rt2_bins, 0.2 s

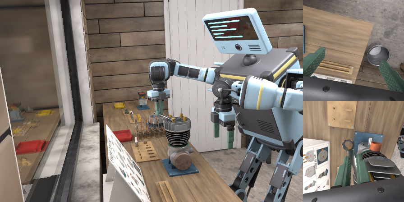R 522 -239 281, 2 0 -100, -100 1 -2, 12. L 509 208 262, -1 -1 -100, 34 94 -1, 110. Base. Camera 1253 959 672, -49 -84 -23, -86 51 -6

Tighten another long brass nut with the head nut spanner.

0 128 128 128 127 128 127 254 128 128 128 128 128 128 0 128 128 128
